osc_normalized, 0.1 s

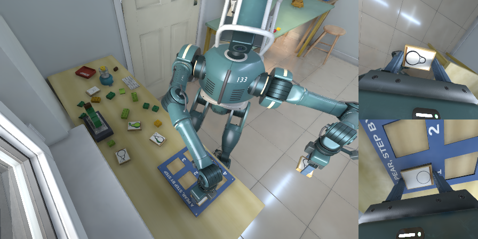R 541 70 28, 0 0 -100, -89 46 0, 72. L 290 420 142, 2 8 -100, 97 -24 0, 72. Base. Camera 797 42 798, -59 -22 -78, -40 91 5

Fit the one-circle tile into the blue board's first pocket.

[0.000, 0.000, 0.000, 0.000, 0.000, 0.000, -0.15, 0.000, 0.000, 0.000, 0.000, 0.000, 0.000, -0.15, 0.000, 0.000, 0.000]
